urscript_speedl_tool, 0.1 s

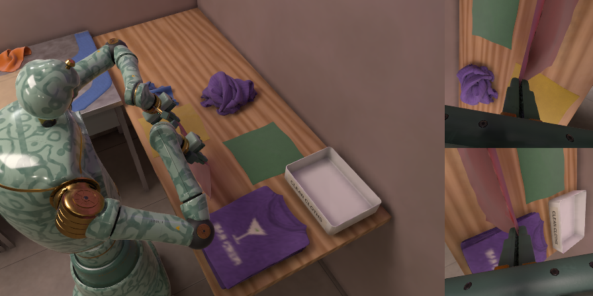R -97 939 741, 48 84 25, 74 -54 40, 2. L -205 941 932, 47 85 25, -75 53 -40, 3. Base. Camera 1984, -3 77 64, 100 3 0

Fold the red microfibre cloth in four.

speedl(in_tool([0.003, 0.023, 0.072, 0.00, 0.00, 0.00]), a=5) # right
rq_move(255) # right
speedl(in_tool([0.001, -0.036, 0.073, 0.00, 0.00, 0.00]), a=5) # left
rq_move(255) # left
set_base([0.000, 0.000, 0.00])
